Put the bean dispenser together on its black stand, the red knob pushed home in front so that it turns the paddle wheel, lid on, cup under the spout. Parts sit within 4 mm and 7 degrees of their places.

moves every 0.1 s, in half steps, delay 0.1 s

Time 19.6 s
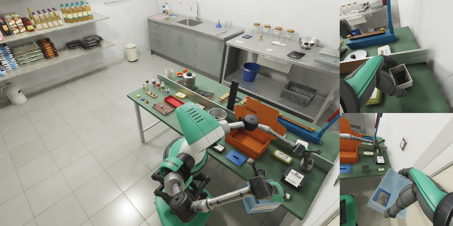C539 R593708362497596528599500512096t516481619i521613621m504611624r487610620l472605602e505714351 L729797466536590477446500416082t515502624i524405625m506404625r490460566l479461559e635746514

Rt495506501i501492503m500493501 L506514497
Rt495503500r501493502 L501504499
Rt495506501i500492503m501492501r501494502
Rt496511503i500490503l500499501 Lt500497500i500503500m500502500
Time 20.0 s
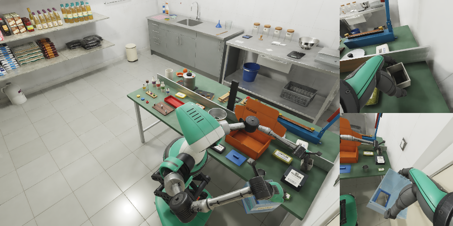C539 R593708362497596528599500512096t515479618i521612621m504610624r487610620l472605602e505714351 L730800465536590477446500416082t515502624i524405625m506404625r490460566l479461559e636747512

Rt498514504i500490503m500492501r501494502 Lt500492500i500509500m500508500
Rt498515505i500489504m500491502r501493502 Lt500488500i500513500m500512500
Rm500490502r501491502 Lt500489500i500506500m500512500
Rt497513503 Lt500496500i500505500m500505500
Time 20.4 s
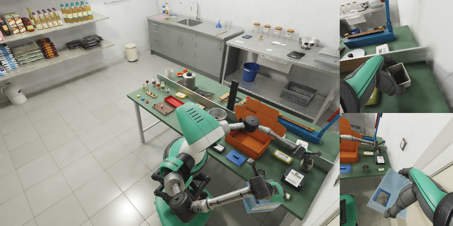C539 R593708362497596528599500512096t515480619i521613621m504611624r487611620l472605602e505714351 L730800465536590477446500416064t515493624i524415625m506414625r490460566l479461559e636747512

Rt497510502i500491503m500491501r501492502l500499500 Lt500495500
Rt496506501i500492503m500493501r501493502 Lt501477498i499512499m500510498r500500498l500500498
Rt495503500i500493503m500494501r501494502l499500500 Lt503459492i498520498m500518496r500500497
Ri500492503m500493501l500501499 Lt504454488i498523496m500522494l500500497
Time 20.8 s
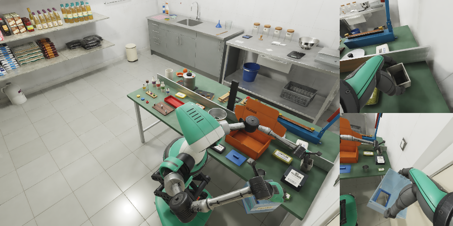C539 R593708362497596528599500512096t515480619i521613621m504610624r487610620l472605601e505714351 L730800465536590477446500416061t515492624i524416625m506415625r490460565l479461558e636747512

Rt497506501 Lt503456489i498524497r500500497
Lt503460490i498522497m500521495r500500497l501499498
Rt499511503i500492503m501493501l499500501 Lt502465493i499519498m500518497l501499498
Rt499514505i500490504m500492501r501493502 Lt502472495i499516498m500515497r499500497l500499498
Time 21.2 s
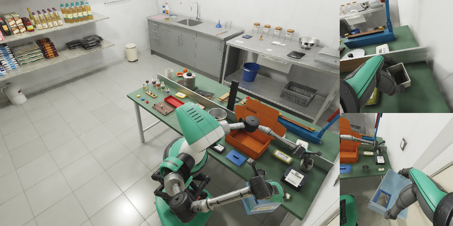C539 R593708362497596528599500512096t514479618i521612621m504610624r488610620l472606600e505714351 L730800465536590477446500416060t515490625i524416625m506416625r491460562l479460555e636747512

Rt499515505i500489504m500491501 Lt501480497i499512499m500511498l500500498
Rl501498501 L499484501t501487499i499508500m499507499r500500497l500500498
Rt498511503i500490503m501491501 L499466501t501489499i499507500m499506499r500499497l500499498
Rt497507501i500492503m501493501r501493502 L496452499t501487499
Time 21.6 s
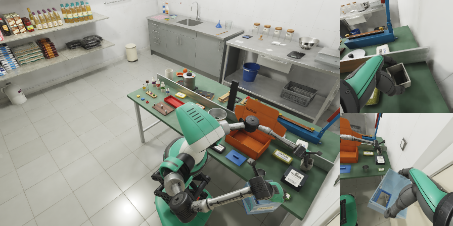C539 R593708362497596528599500512096t516480619i521613621m503610624r487610620l472606601e505714351 L730798465536590477446500416061t515492624i524416625m506416625r490460558l479460553e636747512

Rt496504500i500493503m501494501l499500500 L492446494500502500500t501481499i499510500m500509499l500499499e496474504
Rt496503500i500492503m500493501r501494502 L479434484499508499500t502472497i499514499m500513498r500499499
Rt497506501m500493501 L465424475497512500500t502470495i499516498m500514497
Rt498510503i499491503m500493501l500499500 L455420468497514500500t502468495i499517498m500515497r500498499l500500499
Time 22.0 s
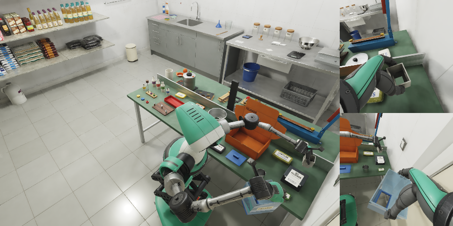C539 R593708362497596528599500512096t514479618i521612621m504609624r488610620l472606601e505713351 L727785463536590475443500418061t515492624i524416626m506416625r490458557l478458552e635742514

Rt499513504i499491503m500492501r501494502 L450420462496514499500
Rt499515505i499490504r501493502 L445422458496514499500t502469495i499516498
Rt498514504i500489504r501492502l500499501 L441424457499514499500t502470495i499515498m500513497e494474508
Rt496511503i500489504 L438428454500514500500t502472496e492468500
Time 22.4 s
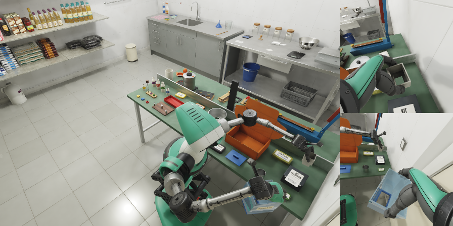C539 R593708362497596528599500512096t516481619i521613621m503610624r487610620l472606601e505713351 L716768454534589469435498424060t515492624i524417625m506416625r490457556l478458551e633738518

Rt496507501i500491503m501492501r501492502 L437430452500514500500t502473497i499514499m500512498
Rt495504500i500492503m501493501r501493502 L434434452500512500500t502474497i499513499
Rt496502500m501494501 L433436451500510500500t502475497m499511498
Rt496504501m501493501r501494502 L433436451500510500500
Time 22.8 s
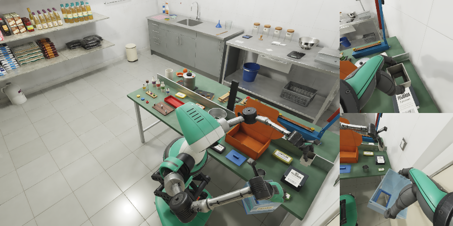C539 R593708362497596528599500512096t515480618i521613621m504610624r488610620l472606601e506714351 L702754444531589466428499431061t515492625i524417625m506416625r490457556l478458551e632732517

Rt497511503i500491503m501492501r501494502 L431436452501510501500
Rt498512504 L431436452501508501500t502474497e493464467
Rt498511503m500493501 L431436452503506500500e491462464
Rm500492501r501492502 L434438455504506501500e489462460
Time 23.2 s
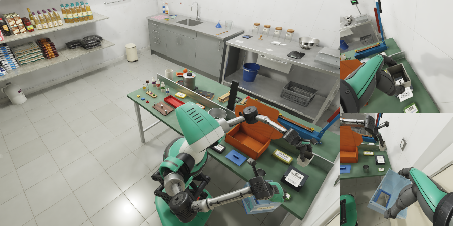C539 R593708362497596528599500512096t515480619i521612621m504610624r488610620l472605601e506714351 L688741433529589465424499435061t515492624i524417625m506416625r490457556l478458551e631726512

L440442461e488462459
Rt497508502l500499501 L455452471503502503500
L468468481
Rr501493502l500497502 L486484491501502501500
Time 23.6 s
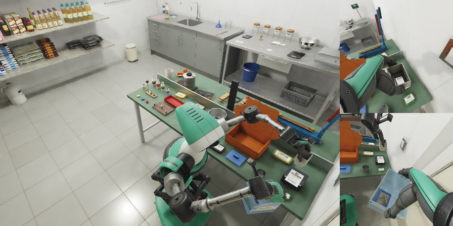C539 R593708362497596528599500512096t515480619i521613621m504610624r488610620l472606601e505713351 L677730425527590467422500437061t515492625i524417625m506416625r490457556l478458551e629718504

Rl500496502 L496494499
hold
hold
Rl499500500
hold
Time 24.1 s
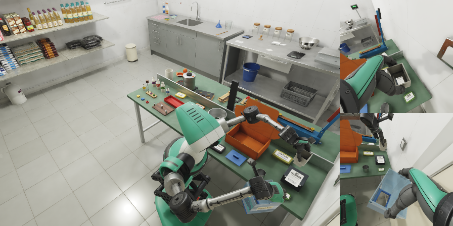C539 R593708362497596528599500512096t516480619i521612621m504610624r488610620l472604602e505713351 L675728425526591467422500438061t515492625i524417625m506416625r490457556l478458551e628717502

hold
B497499499
B493497497
B488495496
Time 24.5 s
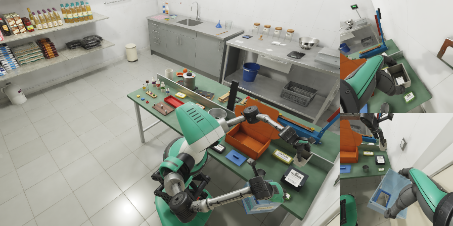C539 R593708362497596528599500512096t516480619i521612621m504610624r488610620l472605602e505713352 L675729425526591467422500438061t515492625i524417625m506416625r490457556l478458551e628717502

L493494501 B484494494
B481492493
Ri500491503r501492502l500498501 Lt503473496m500512498 B477491491
B473489490
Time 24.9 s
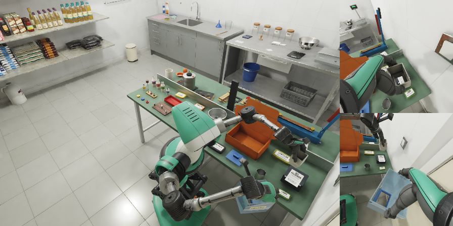C539 R584708363497596528599500510096t516480619i521612621m504610624r488610620l472605602e496713354 L668728424526591466421500439061t515492625i524417625m506416625r490457556l478458551e622717502

B470488489
B466486488
Rt496510502m501491501 B462485486
Lt501474497i498514499 B459484484
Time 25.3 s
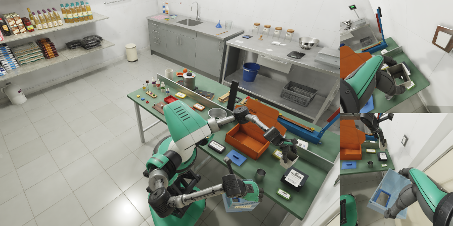C539 R568708364498596529600500507096t516480619i521612621m504610624r488610620l472605602e480713358 L653729423525591466419500442060t516492624i524416625m506416625r490457556l478458551e610717503

B456483483
Rt496512503i500490504m501490501 B453481482
Rt496513504i499489504l500498501 B450480482
B447479481
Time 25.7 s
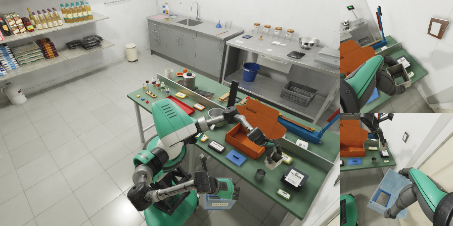C539 R544708368499596529600500502096t516480619i521613621m504610624r488610620l472605602e455713366 L632729422523591464416500446061t516492625i523416626m506416625r490457556l478458551e592717504

Rt496512503i500490504 Lt501473496 B444478479
Rt496509502i500491503m500491501 B441477478
Rt496507501i500492503m500492501 B439476477
Rt496504500m501493501r501493502 B437476477
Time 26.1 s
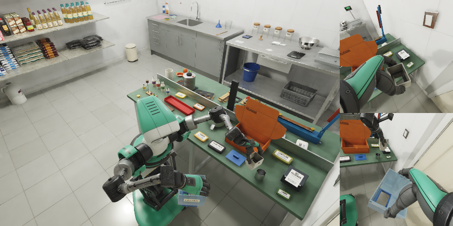C539 R513708374501596529600500496096t516480619i521613621m504611623r488610620l472605602e424713377 L604729422521591463413500451060t516492624i523416626m506416625r490457556l478458551e570717506

Rl500499501 B435475476
Rt497509502i500491503m501492501 B434474475
Rt498514504i500490503m500491501l500498501 B432474475
Rt498517505i500489504r500493502l500496502 B431474474
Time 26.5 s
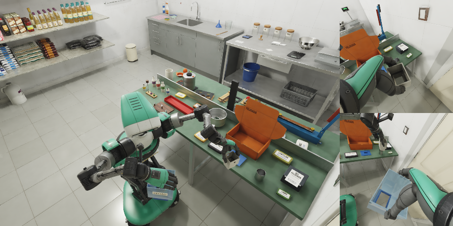C539 R478708383503596528599500489096t514479618i521612621m504609624r488609620l472605602e390713393 L572729425518591462410500457060t516492624i523416626m506416625r490457556l478458551e544717511

Rt498517505i500488504m500490501 Lt500473496 B430473474
Rt497516504m501489502r501492502l499498501 B429472474
Rt496513503i500488504m501490502 B428472474
Rt495510502i500490504l500499501 B428473473
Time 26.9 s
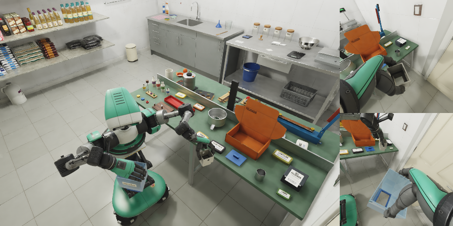C539 R441708396506596528598500481096t516481619i521613621m504610623r487610620l472604602e354713412 L538728430515591460407500465060t515491624i523416626m506416625r490457556l478458551e517717519

Rt495506501i500491504m501490502 B428473473
Rt495504500i500492503m501491501r501492502l500497501 B428472473
Rt496503500m501492501r501493502l500496502 B428472473
Rm501494501r501495502l499498501 B429473473
